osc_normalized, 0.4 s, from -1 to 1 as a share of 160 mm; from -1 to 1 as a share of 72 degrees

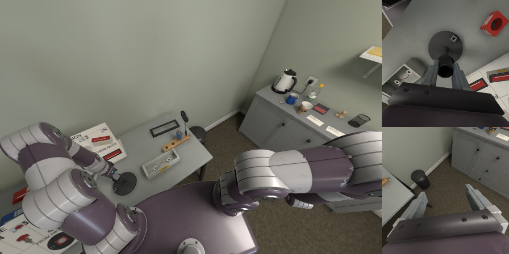R 143 -462 312, 67 -38 -64, -41 -91 10, 94. L 353 351 165, 0 0 -100, 50 87 0, 34. Base. Camera 12 -20 925, 59 -16 -79, -27 -96 0

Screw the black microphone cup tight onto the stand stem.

[0.000, 0.000, 0.000, 0.000, 0.000, 0.000, -1.00, 0.000, -0.001, -0.002, 0.007, 0.001, -0.665, 1.00, 0.000, 0.000, 0.000]
